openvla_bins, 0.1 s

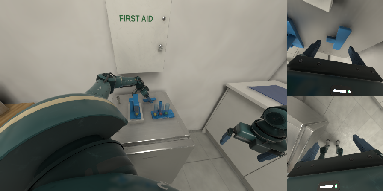R 396 219 391, 5 77 63, 84 31 -45, 110. L 47 20 852, 49 63 61, -27 -55 79, 90. Base. Head 51 36. Camera 1411, 0 -81 -58

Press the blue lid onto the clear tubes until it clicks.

128 128 128 128 128 128 255 128 128 128 128 128 128 208 128 128 128 128 128
